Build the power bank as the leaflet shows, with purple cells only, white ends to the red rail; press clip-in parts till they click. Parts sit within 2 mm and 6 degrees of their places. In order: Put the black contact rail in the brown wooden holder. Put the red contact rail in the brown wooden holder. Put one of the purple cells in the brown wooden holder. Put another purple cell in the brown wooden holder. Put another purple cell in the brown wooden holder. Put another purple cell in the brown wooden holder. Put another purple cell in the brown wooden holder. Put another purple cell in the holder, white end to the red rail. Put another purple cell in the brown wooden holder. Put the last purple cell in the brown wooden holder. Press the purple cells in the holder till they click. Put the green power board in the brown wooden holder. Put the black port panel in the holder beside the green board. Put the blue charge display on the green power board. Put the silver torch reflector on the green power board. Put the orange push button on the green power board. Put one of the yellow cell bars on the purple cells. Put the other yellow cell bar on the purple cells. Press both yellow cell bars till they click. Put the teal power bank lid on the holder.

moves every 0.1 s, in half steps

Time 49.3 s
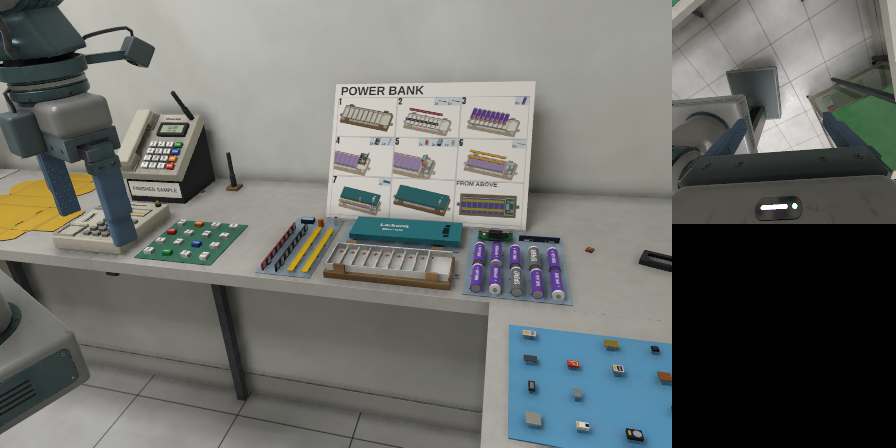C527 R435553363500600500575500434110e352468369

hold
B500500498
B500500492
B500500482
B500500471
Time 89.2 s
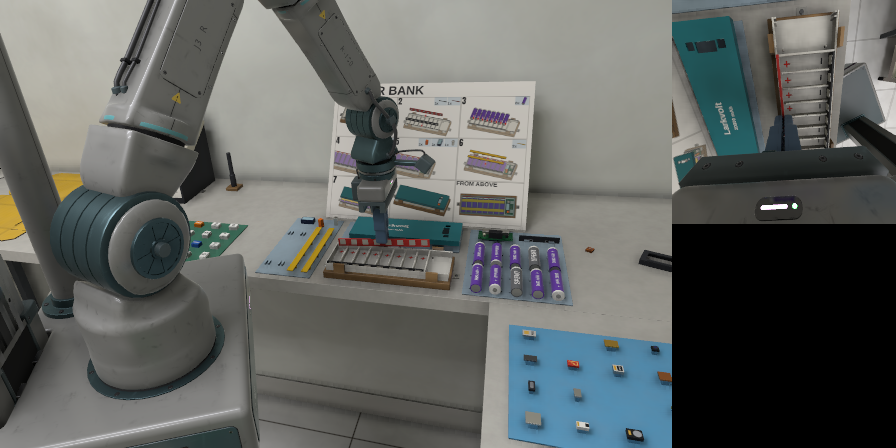C527 R513615456504600499471500404002e470486423

R498504502501500504500
R498506500501500506500
R500508500501500506500
R502508500
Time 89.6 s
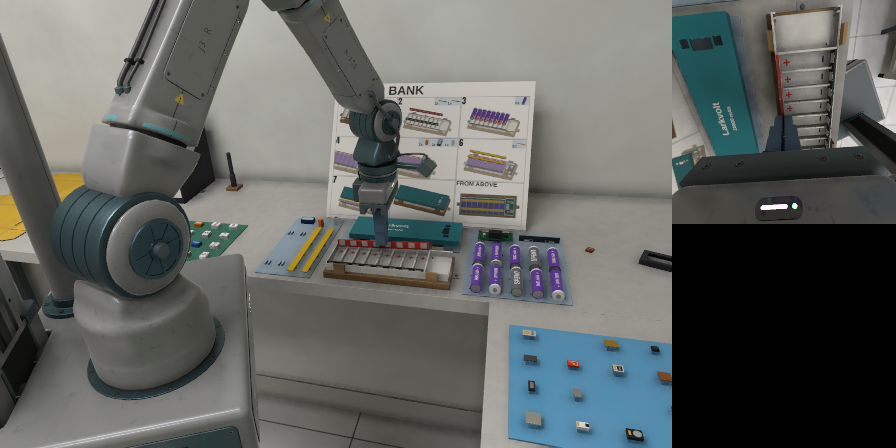C527 R513616456501600499471499404002e472487423

R502510502
R500512502
hold
hold
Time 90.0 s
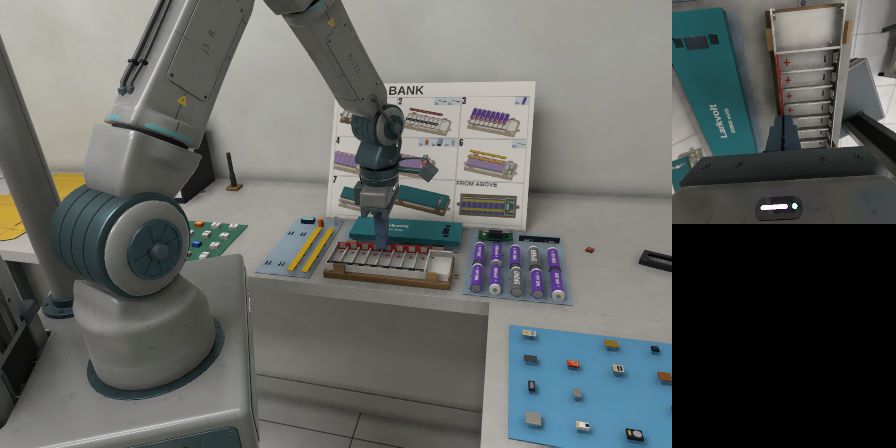C527 R513618456500600499471499404002e473488423

hold
R502502502500500498511
hold
R500502500
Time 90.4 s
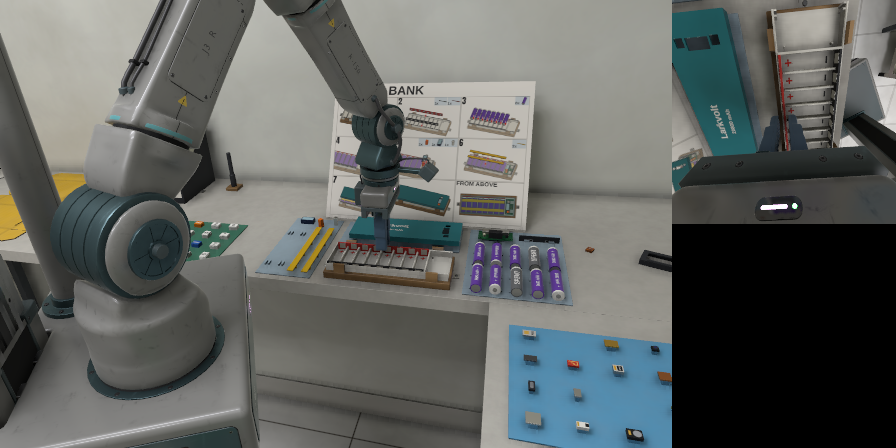C527 R513618456500600499471499404013e473489424

hold
hold
hold
R500486498
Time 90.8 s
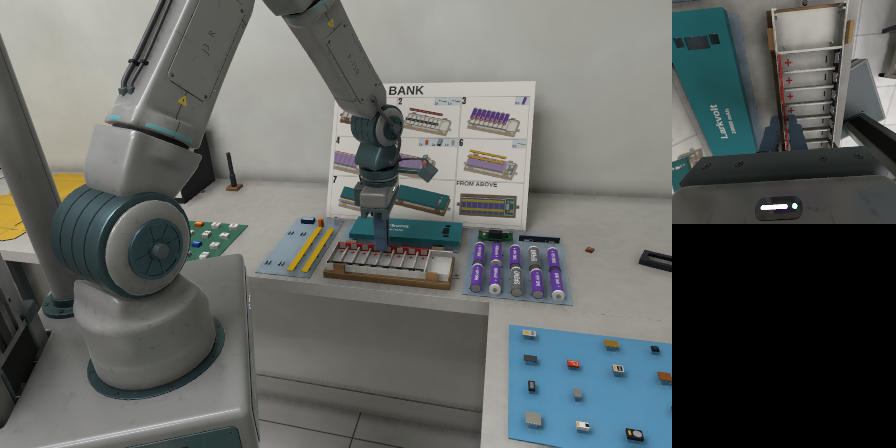C527 R513618456500600499471499404013e473489424

R502470498
R510462498
R526466497
R557480492
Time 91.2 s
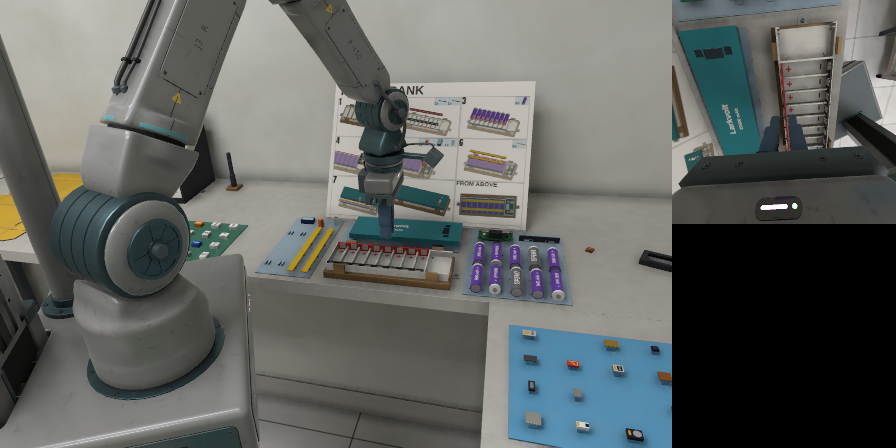C527 R517611456501600499471499404013e471486421

R589492486502500500540
R611500483502500502540
R621500481500500500540
R621502481500500500516
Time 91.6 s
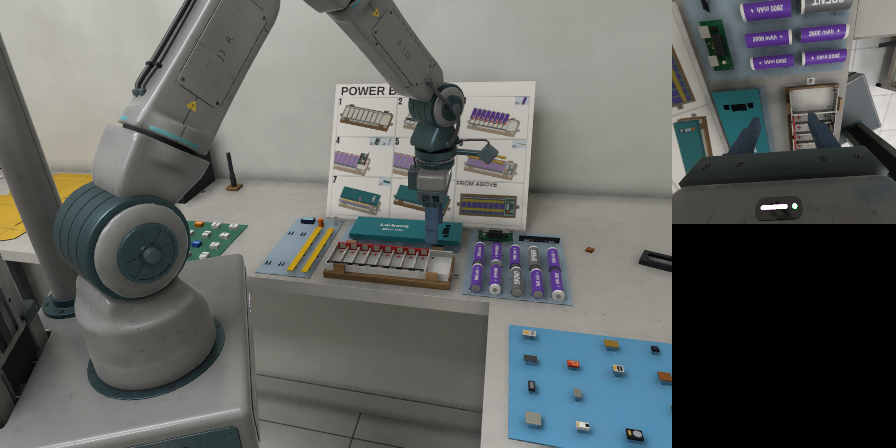C527 R540610452500600499471499404069e483491420

R615504482
R589514486
R559522492
R528524497
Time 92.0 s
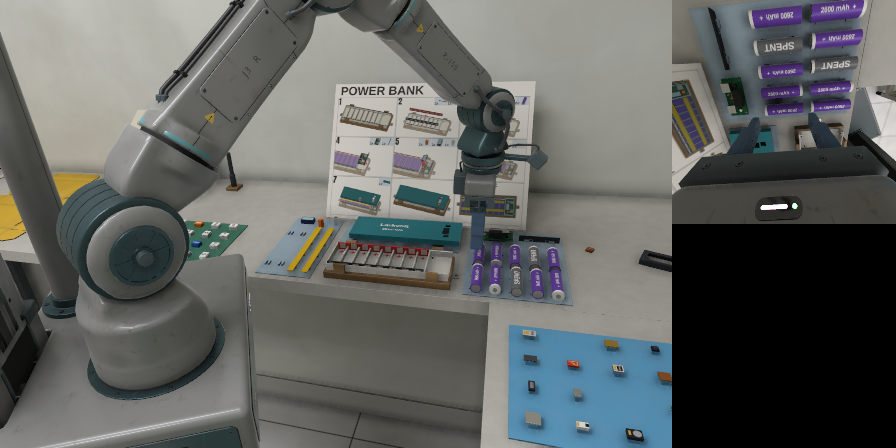C527 R556614450500600499471499404069e494500419

R510518498
R502510500
hold
hold
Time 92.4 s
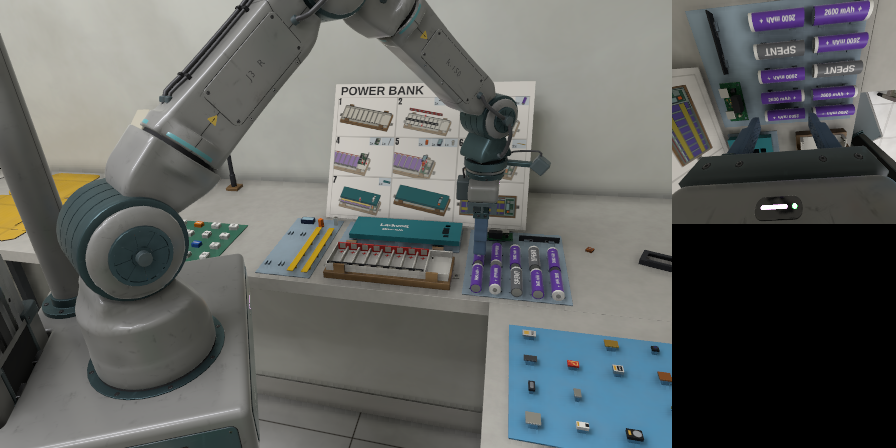C527 R557616450500600499471499404069e496502420

hold
R498510500
R498520500
R500524500
R500522498
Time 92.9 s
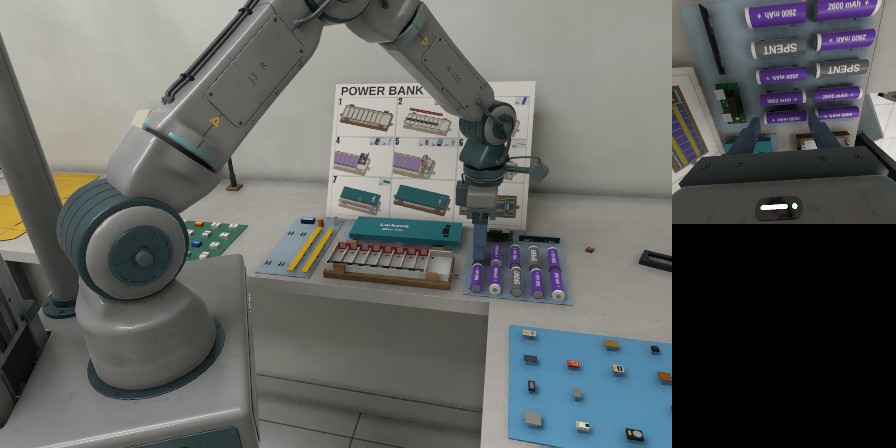C527 R557619450500600499471499404069e497504420

R500514498
hold
hold
R500500500500502500486
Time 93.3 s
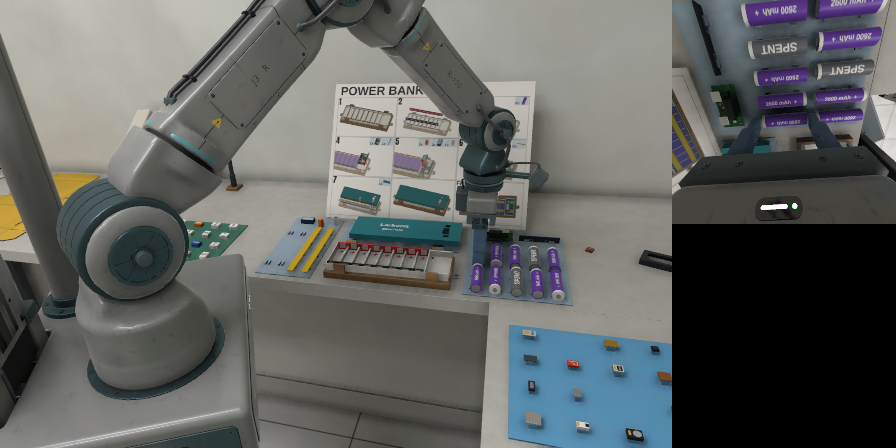C527 R557621450500600499471499404069e497504421

hold
hold
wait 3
R500486500
R500470500
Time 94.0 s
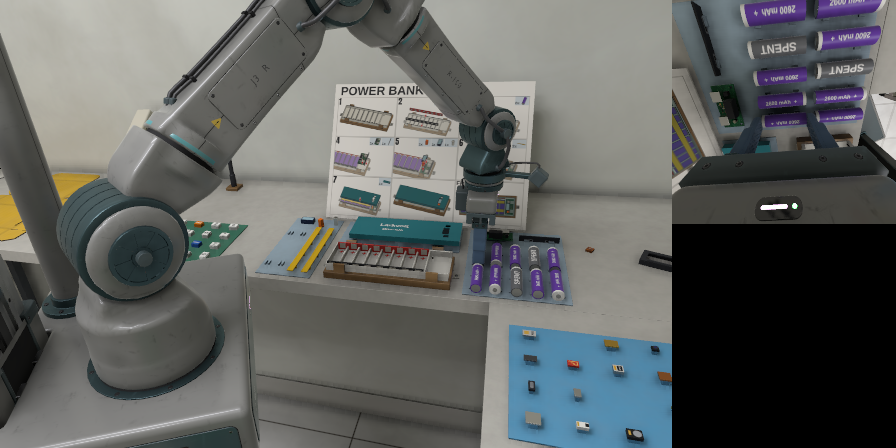C527 R557620450500600499470499405064e497504421

R496452501
R486448500
R460462501
R432482504
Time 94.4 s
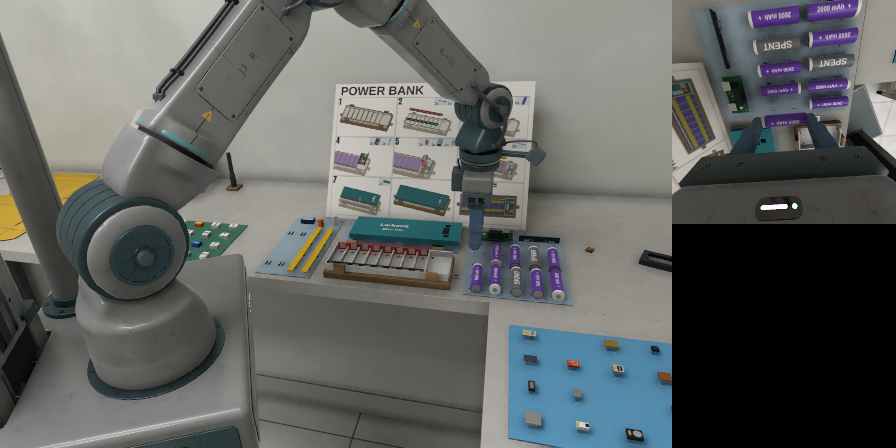C527 R553611450500600500470500405064e492498419

R404494507
R386498508
R375498508
R375500508
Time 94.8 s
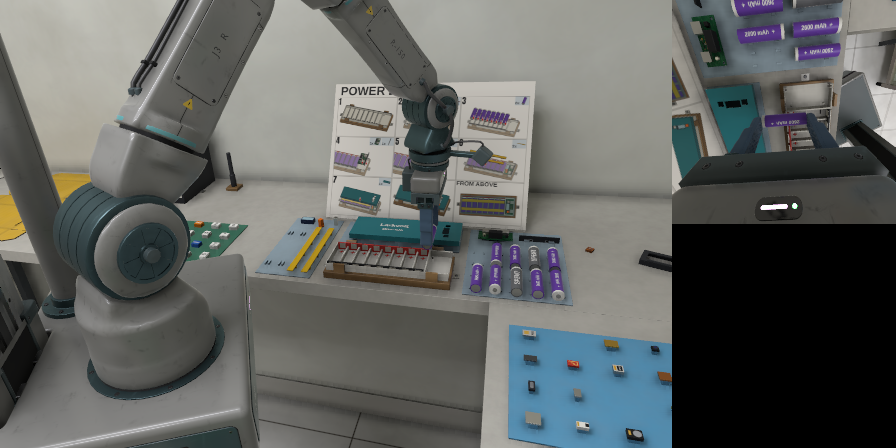C527 R531610451501600500470500405064e479488418

R375500508
R377500507
R381500507
R389502505
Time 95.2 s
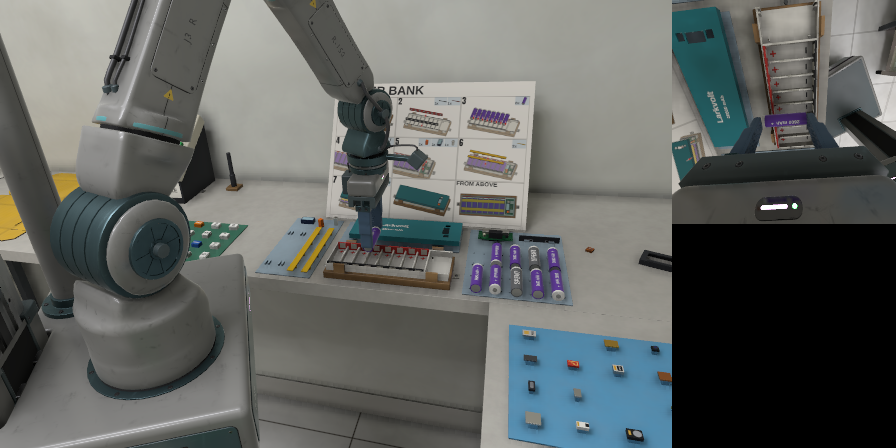C527 R505610453501600500470500405064e466482417

R414506505
R444510504
R474510501
R492508499
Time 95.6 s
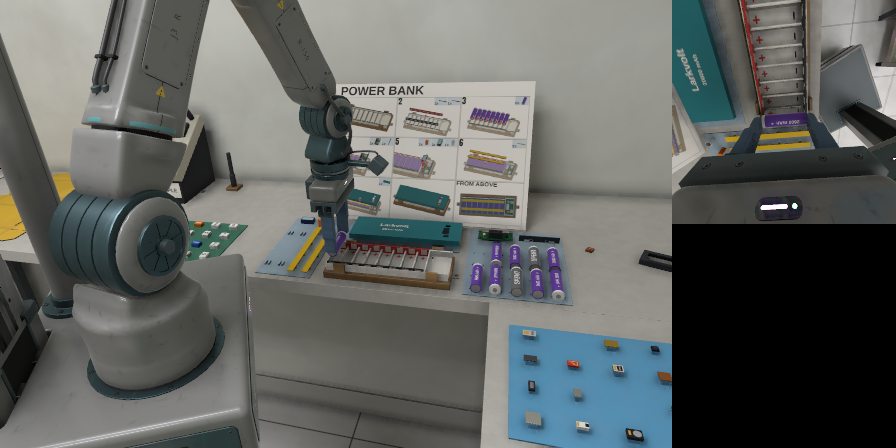C527 R492612453500600500470500405064e460480418

R498504500
R500502500
hold
hold
R502506500500498500500
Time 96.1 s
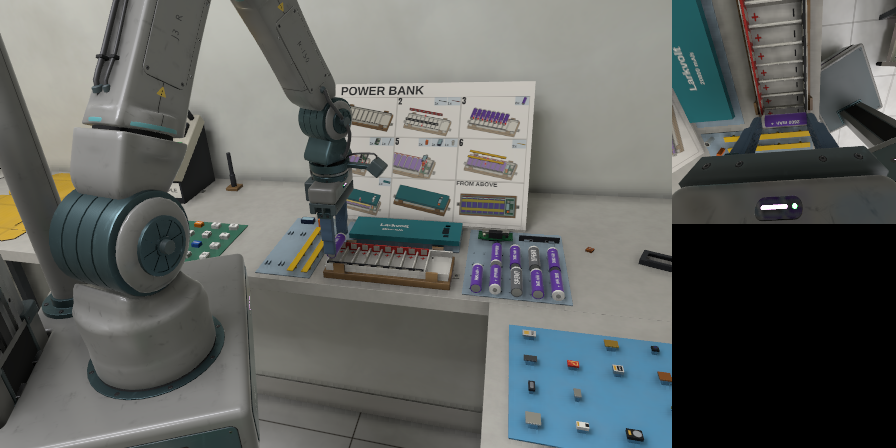C527 R492613453500600500470500405064e460480418

R502514500
R500518500
R500514500
R500508498
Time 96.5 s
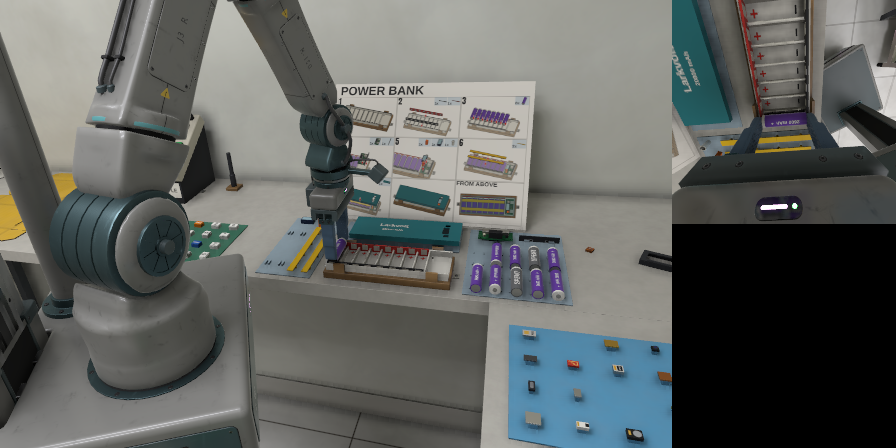C527 R492616453500600500471500404064e462482420

R500504500
hold
hold
R500502500500500498510
R500502500500500498506
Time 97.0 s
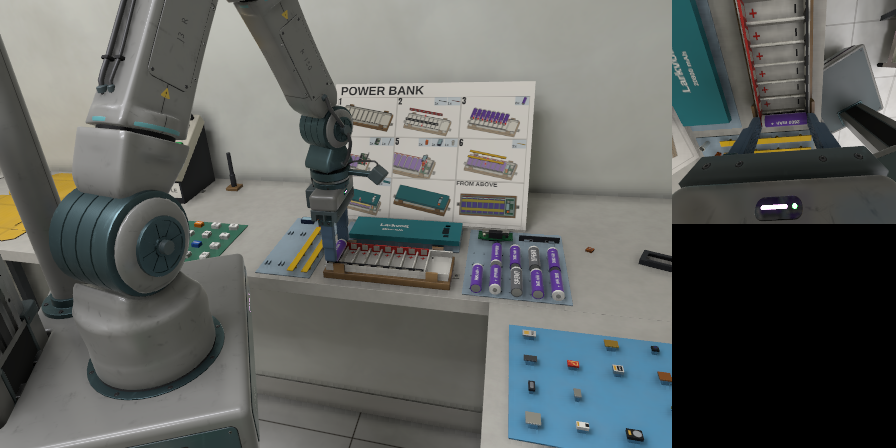C527 R492616453501600500471500404074e462482420

R500502500500500500500
hold
hold
hold
hold
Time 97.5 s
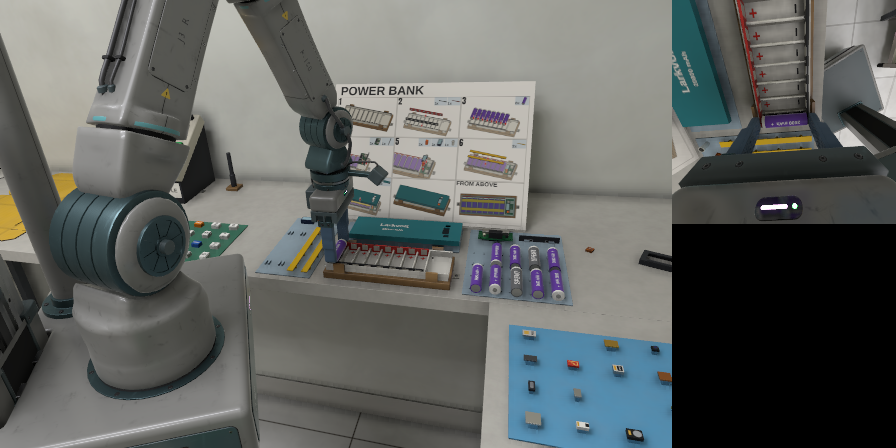C527 R492616453501600500471500404070e462482421

hold
R500482500
R502468500
R517468493
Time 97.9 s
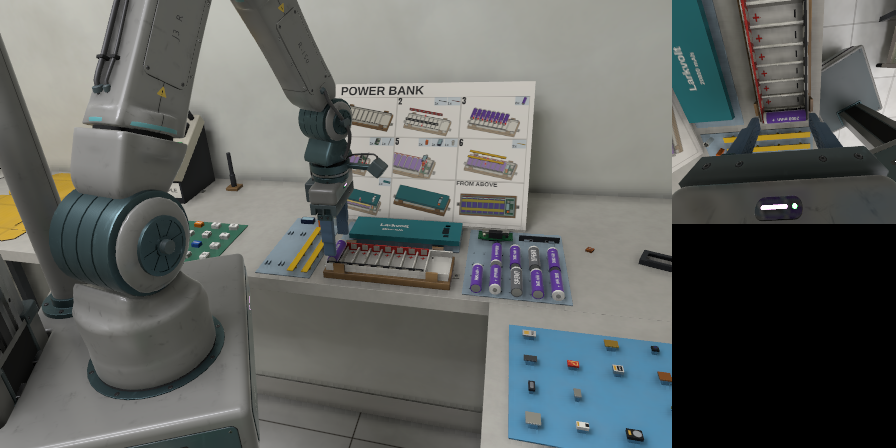C527 R492612453501600500471500404070e460480418

R538480485
R572492473
R599498462
R616500455
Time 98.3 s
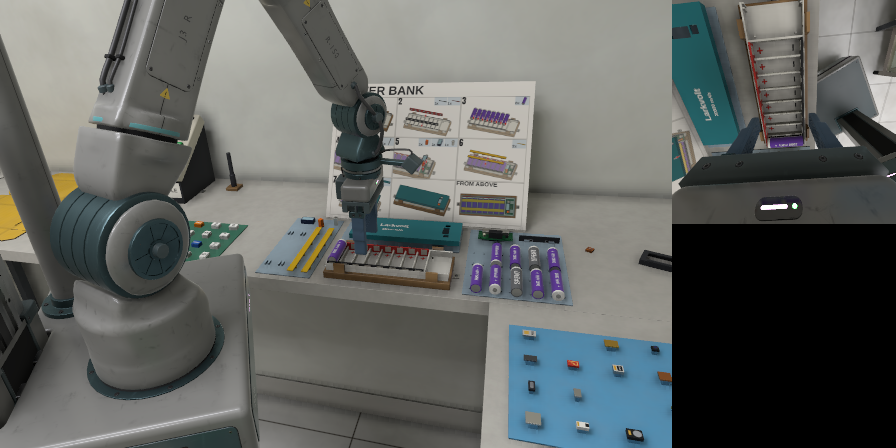C527 R509611447500600500471500404070e466481415

R620500455
R622500452
R622500452
R620500455
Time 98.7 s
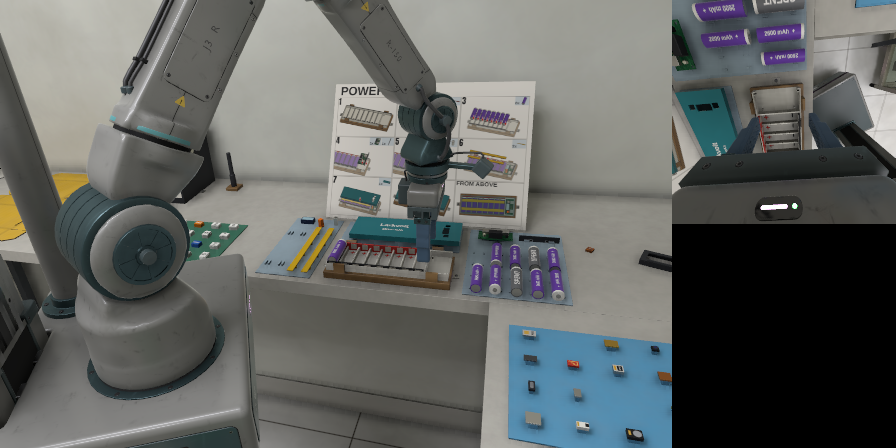C527 R531610439500600500471500404070e480485412

R612502458
R589512466
R561522475
R530524489
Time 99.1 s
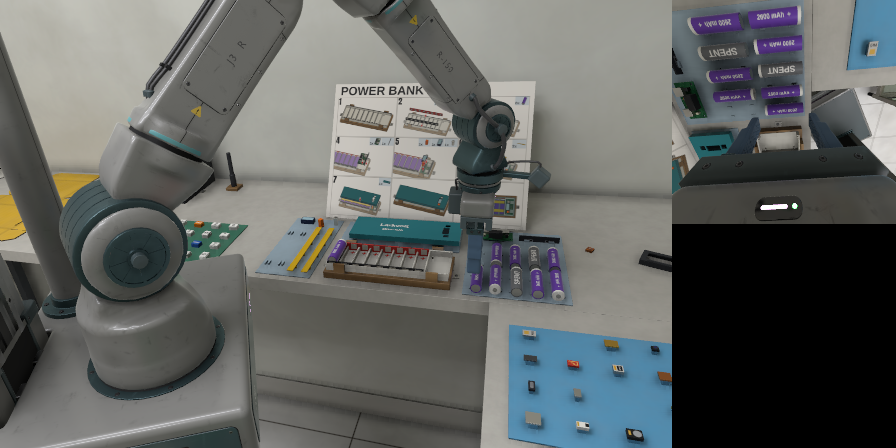C527 R551613431500600499471499404070e492492410

R510520496
R500512500
hold
hold
R498510500
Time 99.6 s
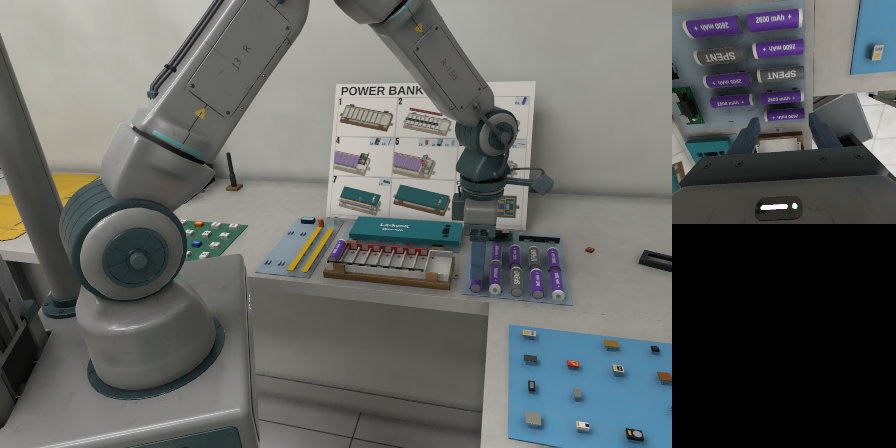C527 R551616431500600499471500404070e494494410

R498520500
R500524500
R500522500
R500514500
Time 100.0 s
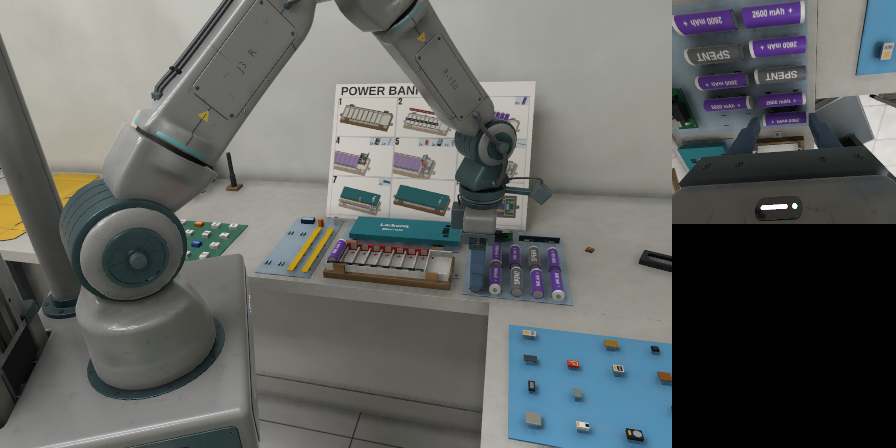C527 R551620431500600499471500404070e496496411

hold
hold
R500500498500500500485
hold
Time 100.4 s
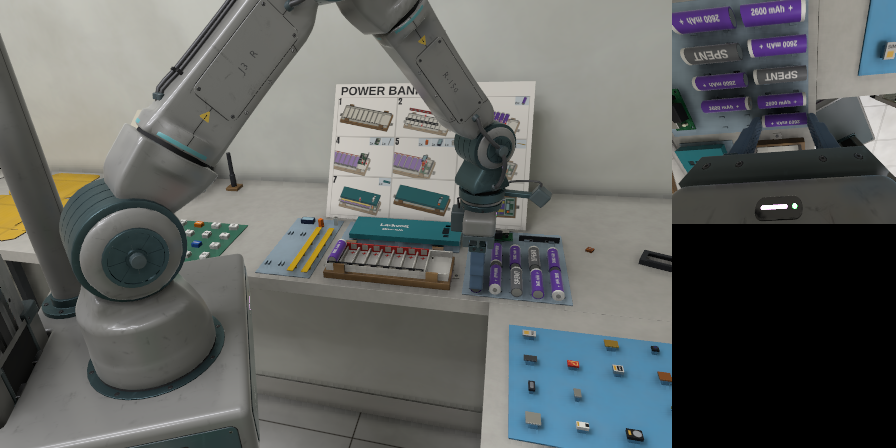C527 R551621431500600499471500404064e496497411

R500500500
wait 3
R500484500
R498468500
R492452501
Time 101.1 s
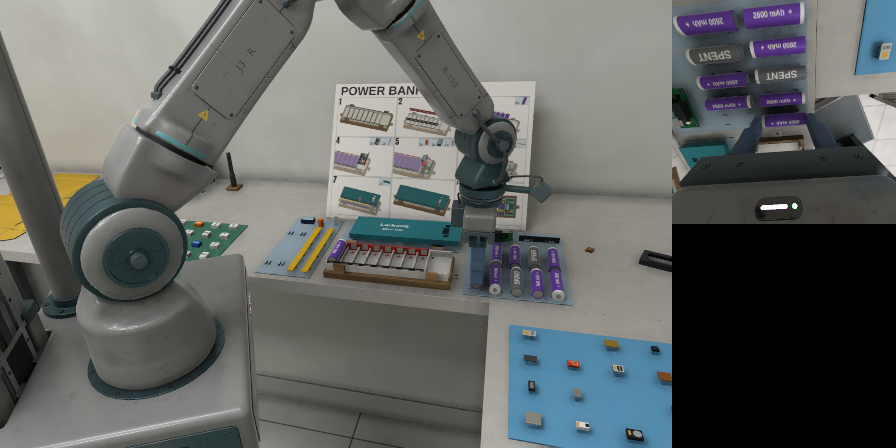C527 R551617431500600499471500404064e494495411

R483448507
R456462518
R426484529
R399498538
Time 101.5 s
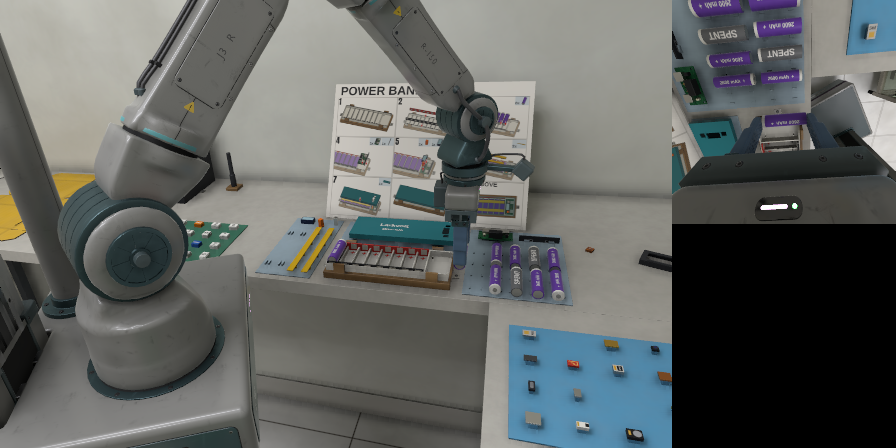C527 R545610434501600500471500404064e486488410

R384500545
R378500548
R378500548
R380500545
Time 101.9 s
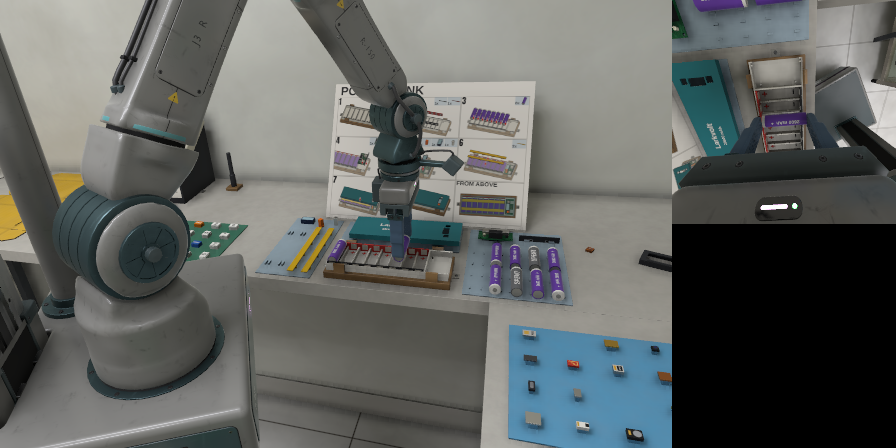C527 R518610444501600500471500404064e473482414

R386500542
R411504534
R441508523
R471510511
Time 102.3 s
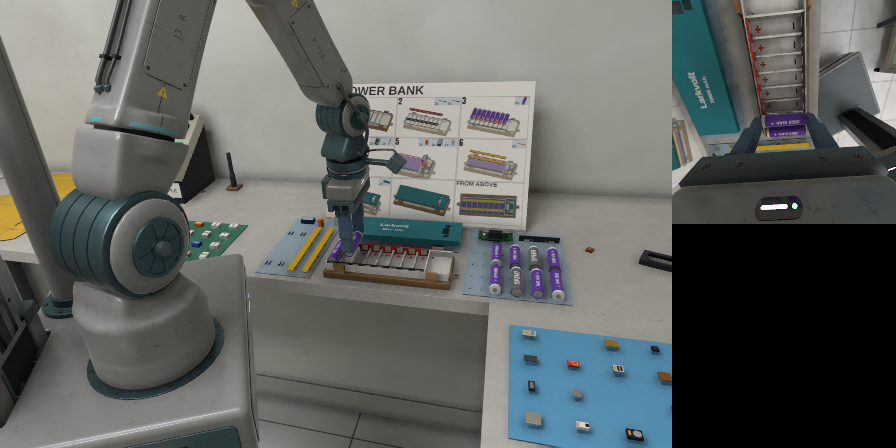C527 R500611451501600500471500404064e463480417

R489508504
R498506500
hold
hold
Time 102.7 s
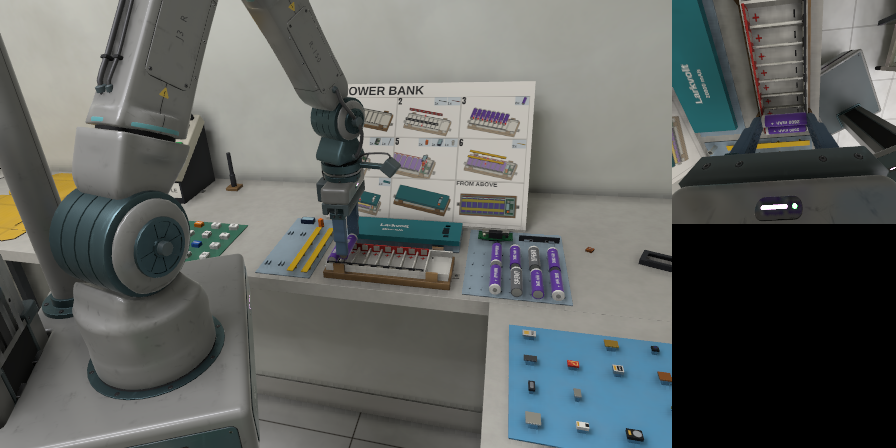C527 R497613452501600500471500404064e463481417

hold
R500506500
R500512500
R500518500
R500516500
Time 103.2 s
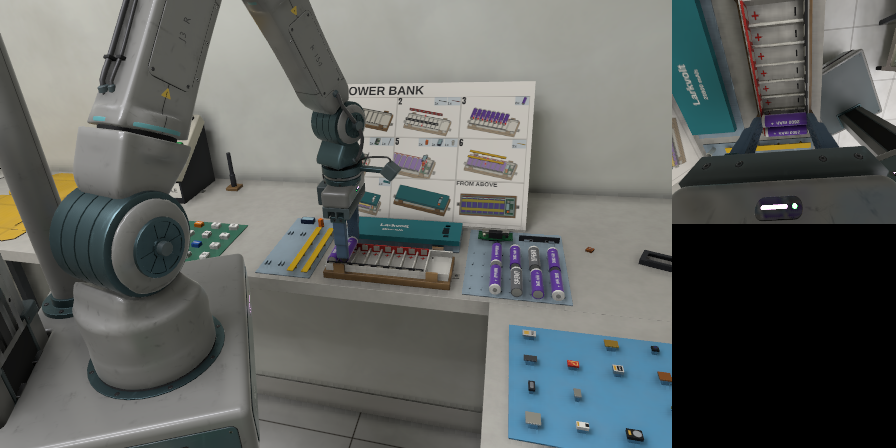C527 R497615452501600500471500404064e464482419

R500510500
hold
hold
R500502500500500500510
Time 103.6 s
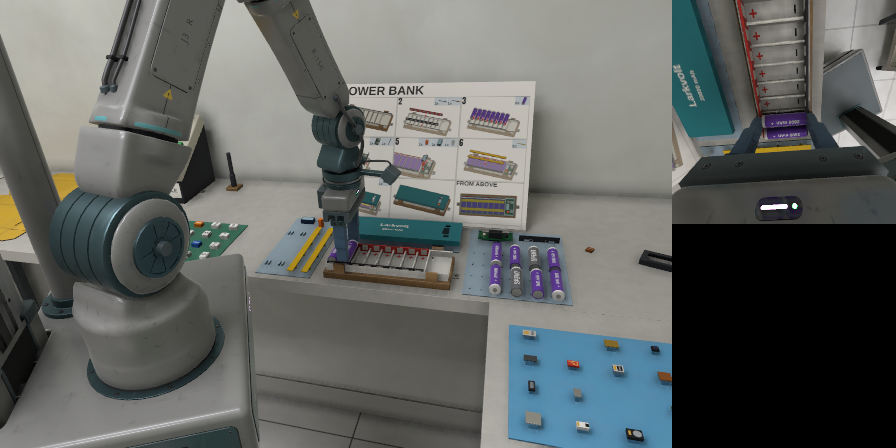C527 R497616452501600500471500404067e465482420

R500502500500500500505
hold
hold
hold
hold
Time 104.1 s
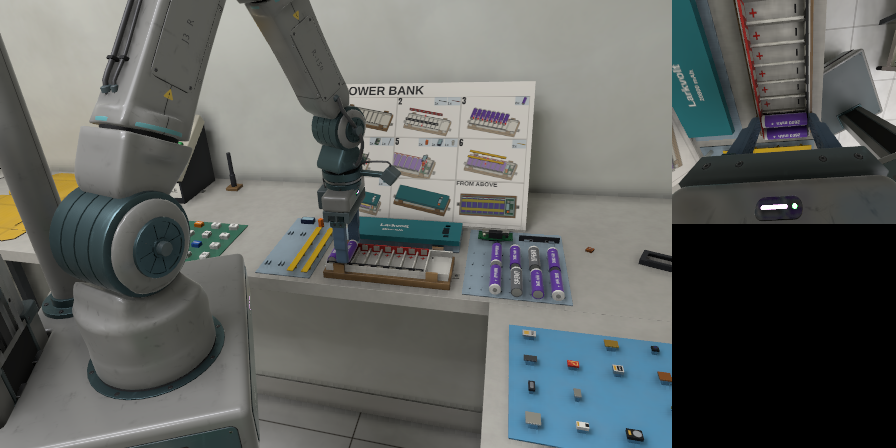C527 R497616452500600499471500404069e465482420

R500484500
R504470499
R518470499
R540480495
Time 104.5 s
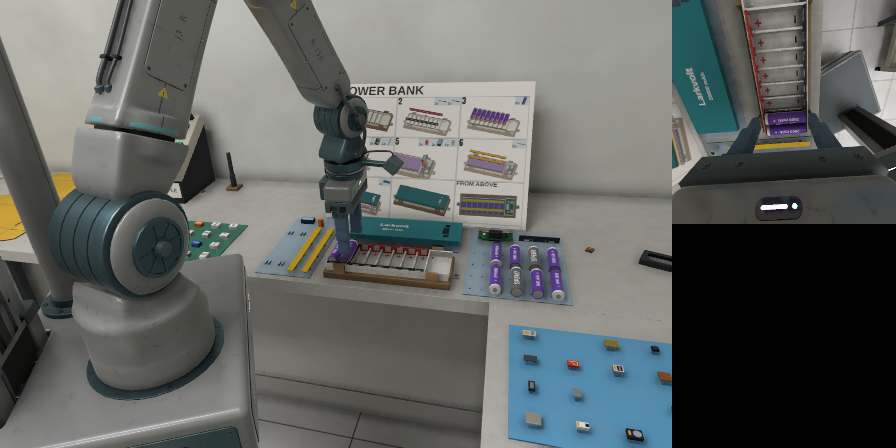C527 R500611452501600500471500404069e463480417

R574490493
R602496490
R620500489
R626500488
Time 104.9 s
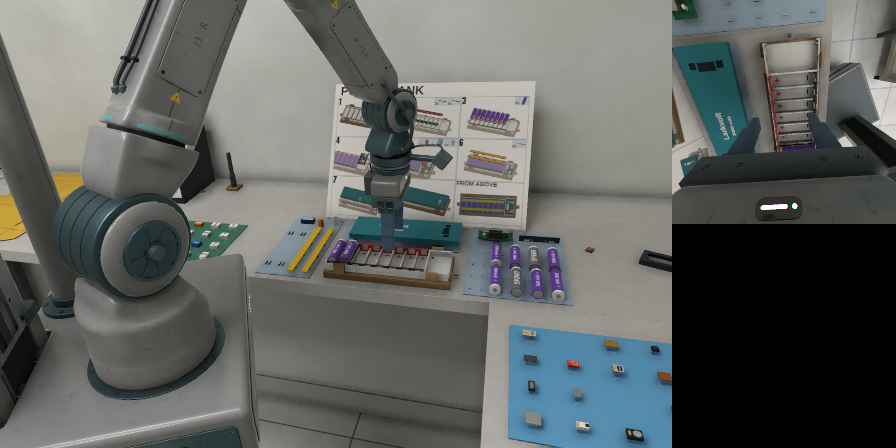C527 R521610450500600499471499404069e473484417

R628500488
R628500488
R628500488
R626500488
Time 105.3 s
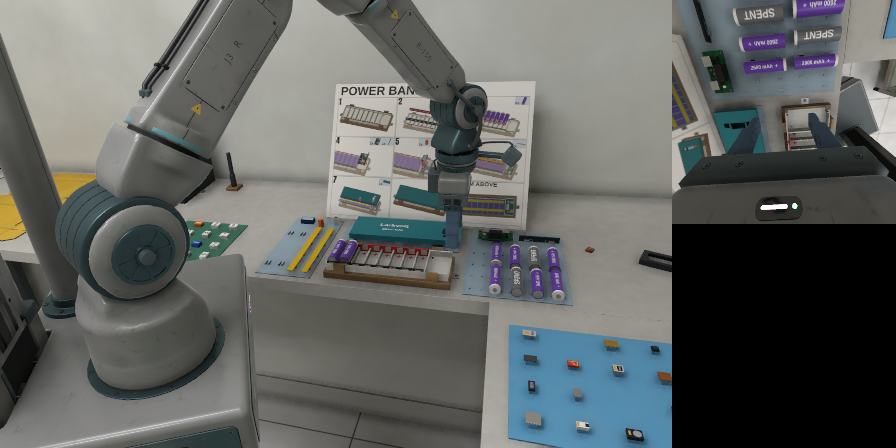C527 R548610447500600499471499404069e487493417

R624502488
R616504488
R592512490
R562522493
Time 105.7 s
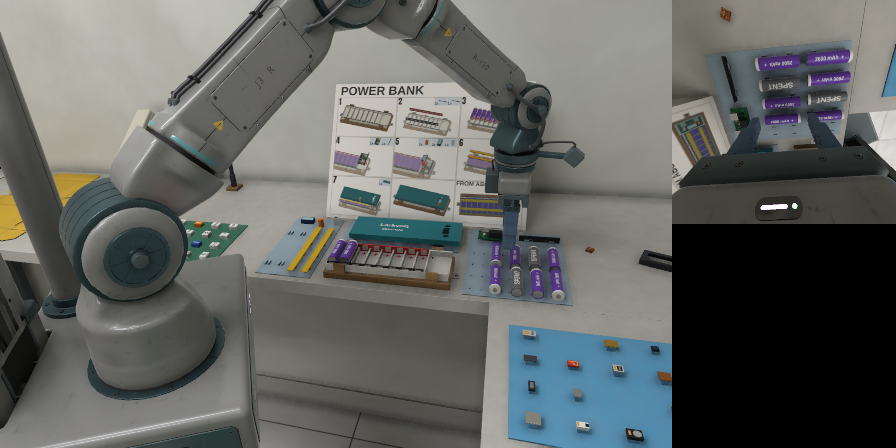C527 R569612445500600499471499404069e501505416

R530524499
R510520500
hold
hold
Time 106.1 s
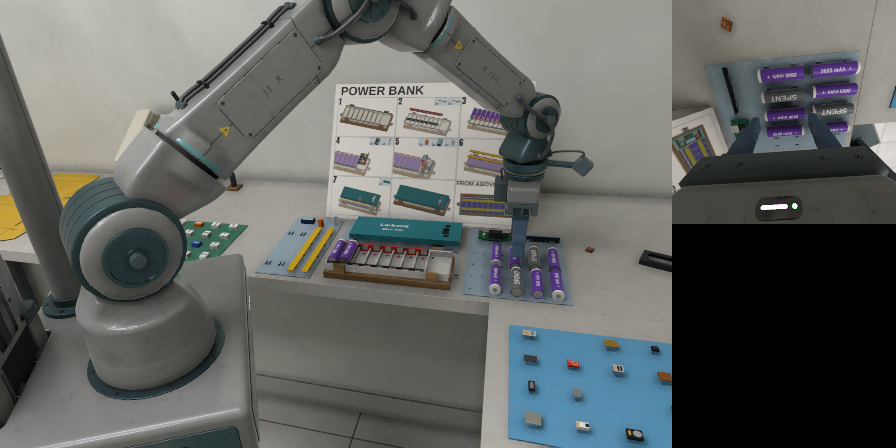C527 R572615445500600499471499404069e504509417

hold
R498510500
R498520500
R500526500
R500524500
